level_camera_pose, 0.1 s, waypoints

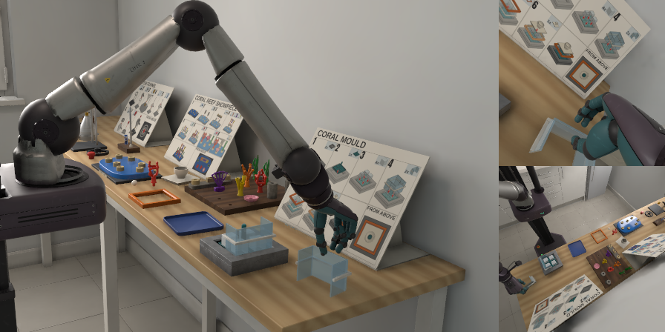R 193 487 1162, 0 100 0, 80 0 60, 22, tips 15 28 124, 24 65 125, 7 65 125, -10 41 66, -21 39 60. Base. Camera 573, 1 25 97, 100 -3 0
R548622540500600500580500560022t500500500i500500500m500500500r500500500l500500500 B500500500

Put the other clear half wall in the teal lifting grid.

R548626541500600500581500559022l500499500
